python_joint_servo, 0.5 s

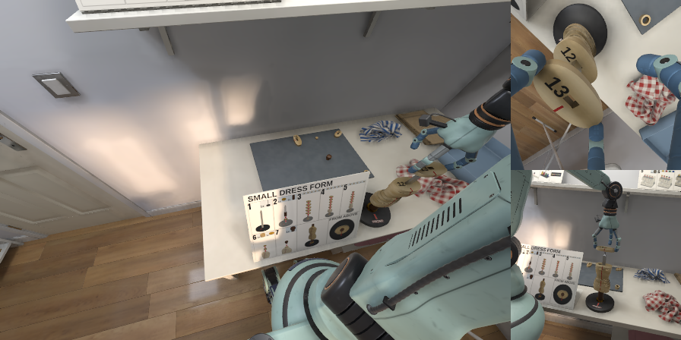R joints 60 6 105 10 62 5, 233 -366 328, 7 -2 -100, 35 -93 4, 98, tips 0 -60 147, 44 25 147, -51 30 147. Torso joints 285. Base. Camera 42 194 725, 55 -13 -82, -22 -97 0
arm.servo_j([1.053, 0.113, 1.834, 0.179, 1.086, 0.080])
arm.gripper.move(0.098)
arm.move_thumb(0.000, -0.060, 0.147)
arm.move_index(0.044, 0.025, 0.147)
arm.move_middle(-0.051, 0.030, 0.147)
torso.move(0.285)
base.move(0.000, 0.000, 0.000)

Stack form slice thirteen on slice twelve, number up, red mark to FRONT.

arm.servo_j([1.046, 0.138, 1.879, 0.194, 1.011, 0.069])
arm.gripper.move(0.083)
arm.move_thumb(0.000, -0.054, 0.147)
arm.move_index(0.045, 0.026, 0.147)
arm.move_middle(-0.046, 0.023, 0.147)
